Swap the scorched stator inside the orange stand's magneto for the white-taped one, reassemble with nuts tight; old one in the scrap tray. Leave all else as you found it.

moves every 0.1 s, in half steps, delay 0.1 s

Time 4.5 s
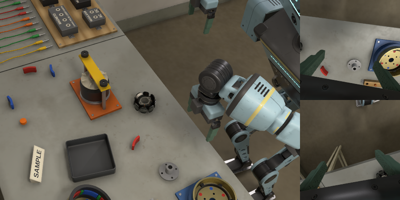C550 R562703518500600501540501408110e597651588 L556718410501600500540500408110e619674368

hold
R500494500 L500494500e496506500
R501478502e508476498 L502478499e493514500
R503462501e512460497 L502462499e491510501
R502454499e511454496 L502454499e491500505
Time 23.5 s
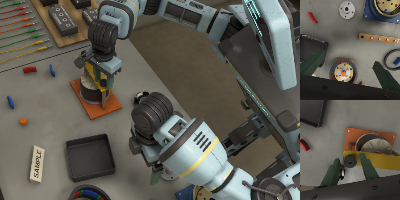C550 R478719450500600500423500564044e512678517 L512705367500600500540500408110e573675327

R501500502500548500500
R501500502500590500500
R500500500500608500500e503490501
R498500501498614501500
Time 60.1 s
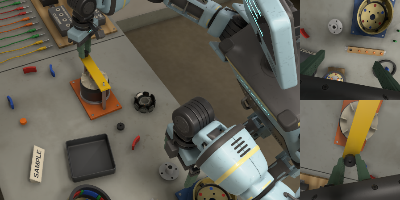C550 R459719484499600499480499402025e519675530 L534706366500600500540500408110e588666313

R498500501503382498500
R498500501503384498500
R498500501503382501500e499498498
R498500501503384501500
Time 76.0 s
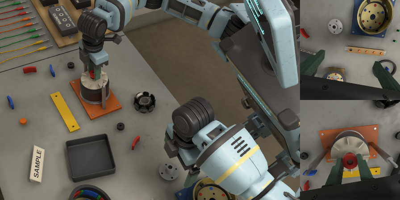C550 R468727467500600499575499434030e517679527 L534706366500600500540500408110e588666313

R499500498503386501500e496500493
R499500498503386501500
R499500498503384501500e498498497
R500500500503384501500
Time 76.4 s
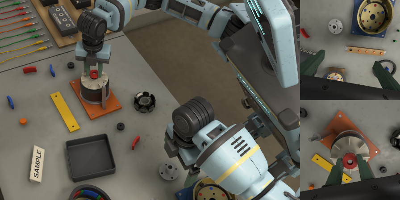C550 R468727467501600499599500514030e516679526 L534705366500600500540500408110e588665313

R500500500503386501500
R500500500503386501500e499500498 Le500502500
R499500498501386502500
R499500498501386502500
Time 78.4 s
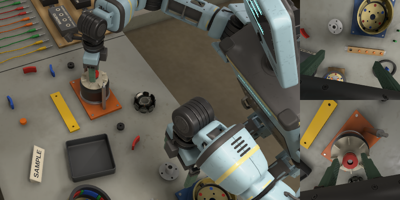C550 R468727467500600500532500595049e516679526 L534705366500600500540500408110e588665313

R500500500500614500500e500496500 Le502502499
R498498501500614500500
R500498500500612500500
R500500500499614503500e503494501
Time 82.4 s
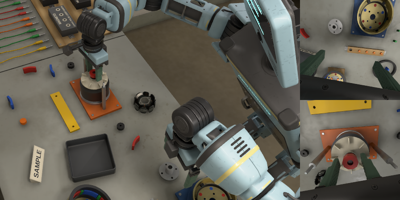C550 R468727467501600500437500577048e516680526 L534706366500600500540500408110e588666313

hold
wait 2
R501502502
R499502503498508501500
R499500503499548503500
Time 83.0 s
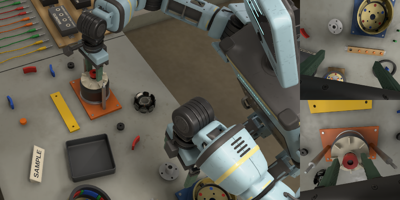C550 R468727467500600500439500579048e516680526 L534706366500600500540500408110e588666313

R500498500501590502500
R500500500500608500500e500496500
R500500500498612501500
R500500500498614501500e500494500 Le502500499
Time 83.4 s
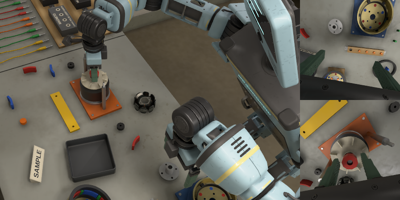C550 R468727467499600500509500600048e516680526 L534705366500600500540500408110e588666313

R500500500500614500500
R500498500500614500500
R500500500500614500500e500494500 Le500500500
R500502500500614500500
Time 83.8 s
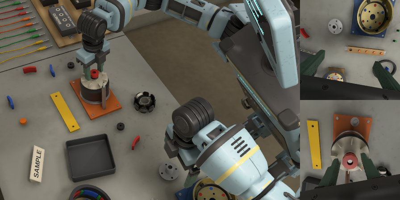C550 R468727467500600500581500558048e516679526 L534706366500600500540500408110e588666313

R500500500498612501500
R500500500498614501500e503496501
R500500500500614500500
R500498500500612500500
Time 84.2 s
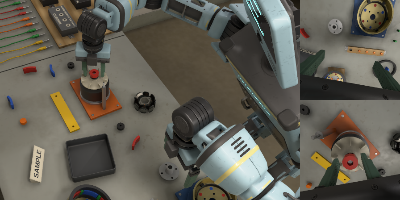C550 R468727467500600500597500477048e516678526 L534706366500600500540500408110e588666313

R500500500500614500500e499498498
R500500500500614500500
R500500500498614501500e501492502 Le500500500
R500502500498614501500
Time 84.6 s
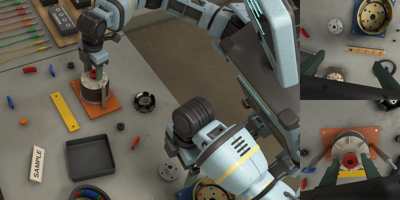C550 R468727467500600500536500407048e516678526 L534706366500600500540500408110e588666313

R500500500500614500500
R500500500500612500500e499498498
R500500500501612502500
R500500500501614502500e503492501
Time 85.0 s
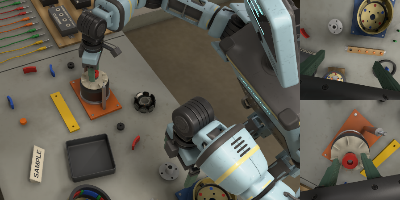C550 R468727467500600500464500407048e516677526 L534705366500600500540500408110e588665313

R500500500498614501500
R500498500498616501500
R500500500498614501500e499496498
R500500500500612500500
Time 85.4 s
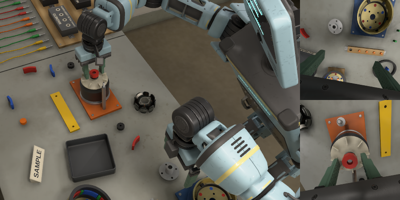C550 R468727467500600500406500466048e517676526 L534705366500600500540500408110e588666313

R500500500500596500500
R500502500500572500460e503492501
R500500500500542500460
R500498500500516500460
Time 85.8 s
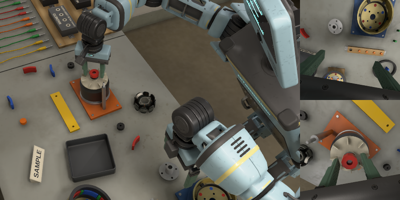C550 R468727467500600500402500521033e517675526 L534706366500600500540500408110e588666313

R500498500500504500467
R500498500498496501500
R500498500500460500500
R500498500500416500500
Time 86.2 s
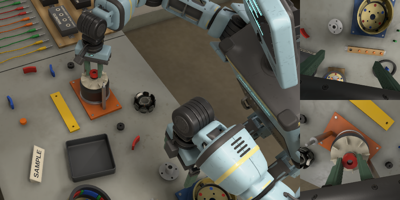C550 R468727467500600500400500502030e517675526 L534706366500600500540500408110e588666313

R500498500500394500500
R500498500500388500500e501500502
R500498500500386500500
R500498500500384500500
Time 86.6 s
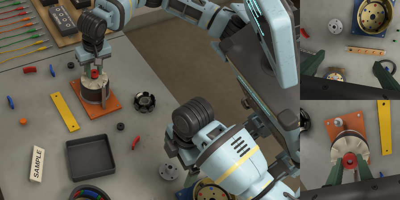C550 R468727467500600500425500434030e517676526 L534705366500600500540500408110e588666313

R500498500502386499500e500504500
R500498500502386499500
R501498502502386499500e501502502
R501498502502388499500
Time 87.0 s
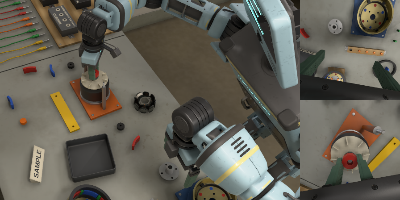C550 R468727467499600499501499400030e517678527 L534706366500600500540500408110e588666313

R501498502502388499500e498500497
R501498502502386499500
R501498502502384499500
R501498502503386501500e498500497
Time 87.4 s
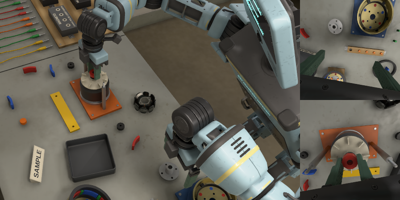C550 R468727467500600499576499435030e516679527 L534706366500600500540500408110e588666313

R501498502503388501500
R499498503503386501500e497498495
R499498503503386501500
R499498503503386501500
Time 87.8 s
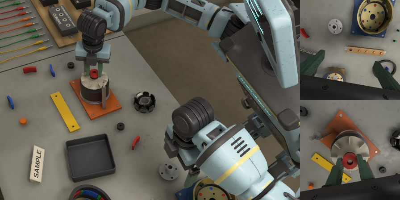C550 R468727467500600499599500515030e516679527 L534705366500600500540500408110e588666313

R499498503503386501500e499498498 Le500502500
R499498503503386501500
R499498503503386501500
R499498503503386501500e498500501
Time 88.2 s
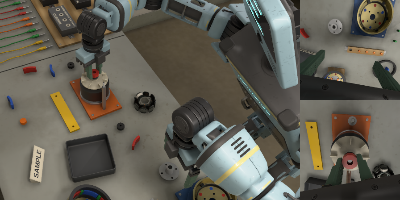C550 R468727467501600499553500585030e516680526 L534706366500600500540500408110e588666313

R498498501501388502500
R498498501501386502500e498498501
R498498501501386502500
R498498501501400502500
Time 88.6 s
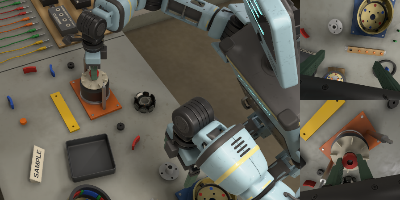C550 R468727467501600500472501596030e516680526 L534706366500600500540500408110e588666313

R498498501501422502519e498496501
R498498501501450502500
R500500500501478502500
hold
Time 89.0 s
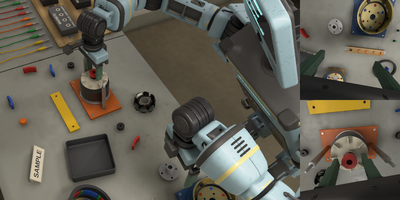C550 R468726468500600500437500577049e516680526 L534706366500600500540500408110e588666313

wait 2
R499500498
R499500498500508500500
R499500498500548500500
R500500500498590501500
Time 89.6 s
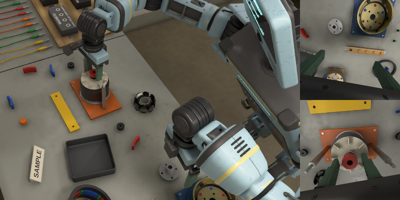C550 R468727467500600500449500586049e516680526 L534706366500600500540500408110e588666313

R500500500498610501500e499496503
R500500500500614500500
R500500500500616500500
R500502500500616500500e501496502
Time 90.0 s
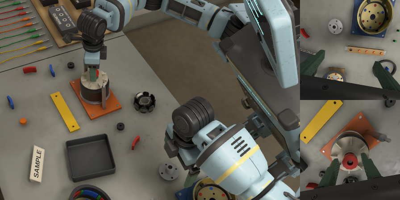C550 R468727467500600500531500595049e516680526 L534706366500600500540500408110e588666313

R500500500500616500500
R500498500500614500500
R500502500500614500500e501496502 Le502502499
R500500500499614503500
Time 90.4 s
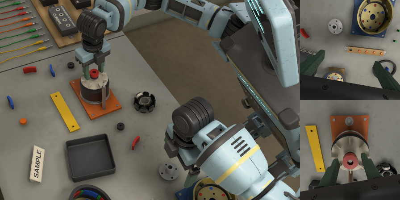C550 R468727467500600500588500548049e516679526 L534706366500600500540500408110e588665313

R502498499501616502500
R500498500500616500500e502494499
R500502500500614500500
R500500500498616501500
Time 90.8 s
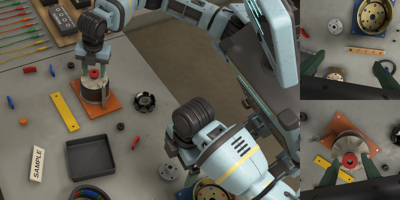C550 R468727467500600500593500464049e516678526 L534706366500600500540500408110e588665313

R500500500498614501500e500498500
R500500500500614500500
R500500500500616500500e503492501
R500500500498614501500
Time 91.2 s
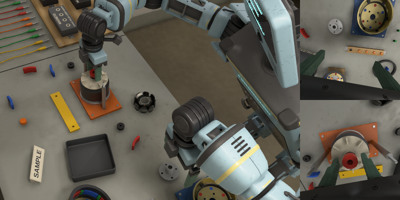C550 R468727467500600500523500403049e516677526 L534706366500600500540500408110e588665313

R500498500499614503500
R500500500500614500500e499496498
R500502500500614500500 Le498500501
R500500500498610501500e503490501
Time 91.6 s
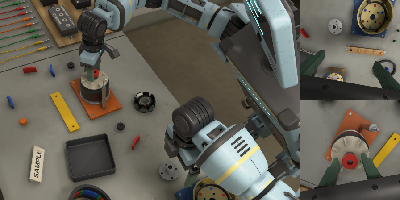C550 R468726467500600500441500419049e516677526 L534705366500600500540500408110e588665313

R501502502500580500500
R500494500500548500460
R500498500500522500460
R500502500500506500460
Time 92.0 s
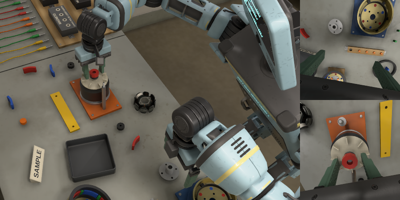C550 R468726467500600500413500451031e517676526 L534705366500600500540500408110e588666313

R500502500500500500469
R500502500500492500500
R500502500500452500500
R500502500500410500500
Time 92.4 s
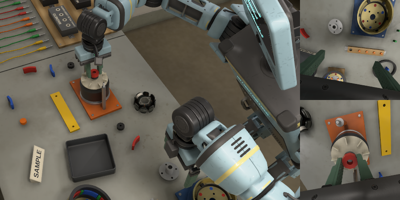C550 R468726467500600500416500445030e517676526 L534706366500600500540500408110e588666313

R500502500500392500500e498506501
R500502500500388500500
R500502500502388499500e499500498
R500502500502388499500
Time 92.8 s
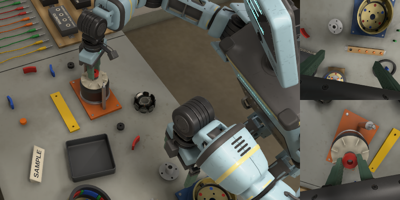C550 R468726467500600500481500402030e517677526 L534705366500600500540500408110e588665313

R500502500502390499500
R500502500502388499500e499500498 Le500502500
R500502500502388499500
R500502500502390499500
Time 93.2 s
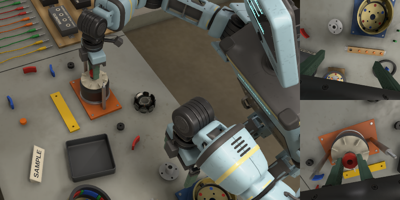C550 R468726467500600499561500420030e517678526 L534706366500600500540500408110e588666313

R500502500502390499500e498502497
R500502500503388501500
R500502500503388501500
R500502500503390501500e500498496
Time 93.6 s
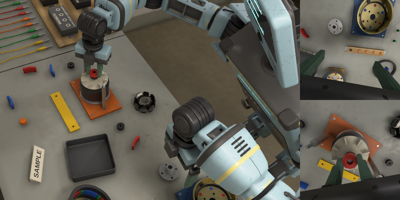C550 R468726467500600499600500492030e516679527 L534705366500600500540500408110e588665313

R500502500503388501500
R498502501503388501500
R498502501503388501500
R498502501503388501500e497500499
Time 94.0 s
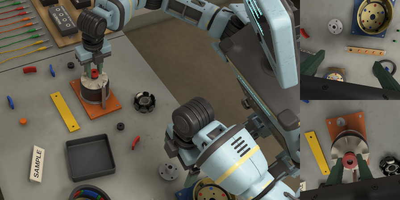C550 R468726467501600499573500568030e516680526 L534705366500600500540500408110e588666313

R498502501503388501500
R498502501503388501500
R497500499501388502500e499498498 Le500502500
R497498499501394502500
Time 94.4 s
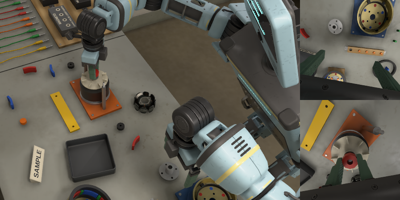C550 R468726467501600499498501600030e516679526 L534706366500600500540500408110e588666313

R497496499501422502500
R500494500501454502500
R500494500501478502500
hold
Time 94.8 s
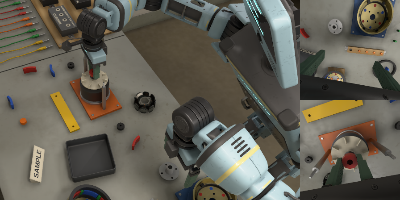C550 R468725467500600500450500586030e516680526 L534706366500600500540500408110e588666313

hold
hold
R500488500499508498500
R501476502499516498500
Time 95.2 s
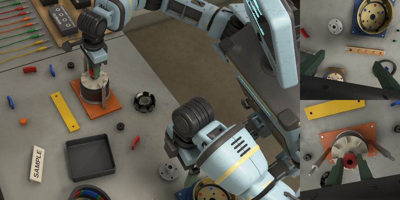C550 R468723467500600500452500588030e516679526 L534706366500600500540500408110e588666313

R508468514498528501500
R518470531498542501500
R533492555500558500500e533496555
R542520575500570500500e547508575
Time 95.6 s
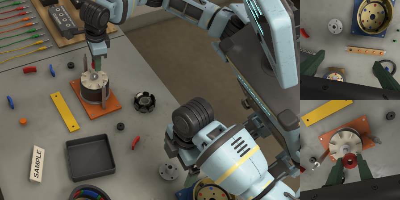C550 R474720476499600500486500599030e520678533 L534705366500600500540500408110e588665313

R547544584500578500500e554522579
R548562581499582498500e558526575
R543574572499584498500
R538582564500584500500
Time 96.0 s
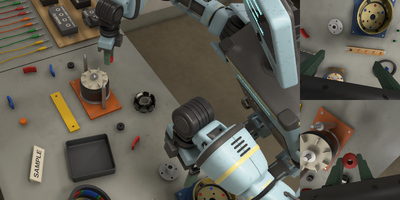C550 R482732491500600499540501592030e532683549 L534705366500600500540500408110e588665313

R530588550500578500500
R521588536500572500500
R512572521500558500500
R505552509500540500500
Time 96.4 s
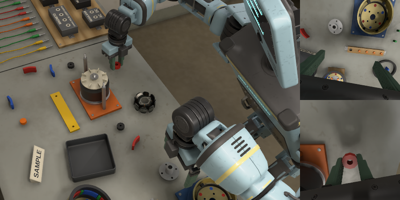C550 R487750500500600500581500559030e539688555 L534706366500600500540500408110e588665313

R503534501500520500500
R500522500500506500500
R500510500
hold
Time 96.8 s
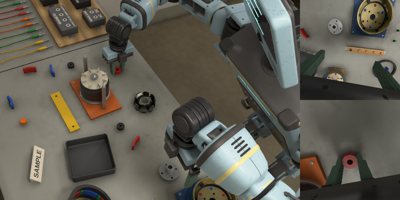C550 R488755500500600500586501551030e539689555 L534705366500600500540500408110e588665313

hold
R498500501500500500500
hold
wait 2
R500502500500500500519
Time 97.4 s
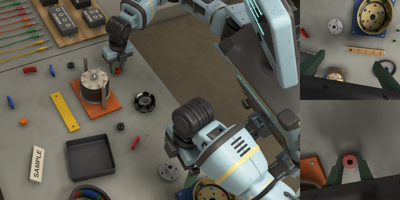C550 R487755500499600500586501551030e539689555 L534706366500600500540500408110e588665313

hold
hold
hold
R502498499
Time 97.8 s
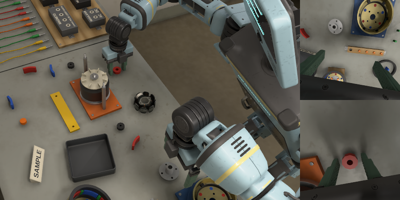C550 R487755500499600500586501551049e539689555 L534706366500600500540500408110e588665313

R502490499
R500480500500502500500
R499458498502508499500
R498432497502512499500
